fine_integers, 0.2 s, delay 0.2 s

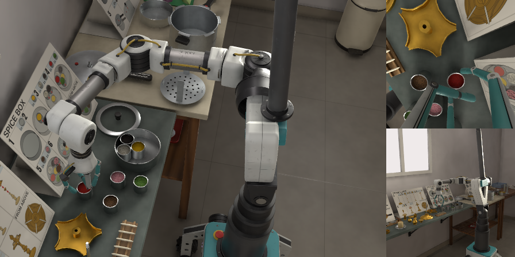R 552 94 41, 0 0 -100, 56 -83 0, 70, tips 0 53 155, 31 18 200, -31 18 199. Camera 246 1029 1479, 0 -66 -76, -99 -9 8
55192,9375,4085,-30007,-9249,-42,7039,0,5345,15459,3095,1769,19951,-3090,1783,19940

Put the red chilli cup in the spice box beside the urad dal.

55190,9360,4071,-30003,-9243,-47,5196,0,5357,15444,2297,1341,19917,-2307,1337,19909
